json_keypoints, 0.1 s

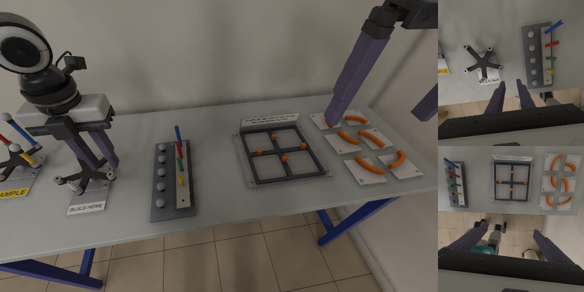R 360 -254 333, 0 0 -100, 0 -100 0, 128. L 428 243 155, 0 1 -100, 10 -99 -1, 32. Base. Camera 148 -5 515, 66 -4 -75, -6 -100 0
{"right": {"points": [359.6, -254.0, 453.4, 359.8, -180.1, 333.3, 359.6, -328.1, 333.4]}, "left": {"points": [428.9, 242.4, 274.8, 431.2, 217.5, 154.6, 425.8, 269.2, 155.0]}, "base": [0.0, 0.0, 0.000]}

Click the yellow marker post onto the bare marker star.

{"right": {"points": [359.7, -254.1, 453.6, 359.9, -180.1, 333.7, 359.7, -328.1, 333.6]}, "left": {"points": [432.2, 195.4, 259.9, 434.5, 169.7, 139.8, 429.2, 221.4, 139.9]}, "base": [-0.1, 0.0, 0.000]}
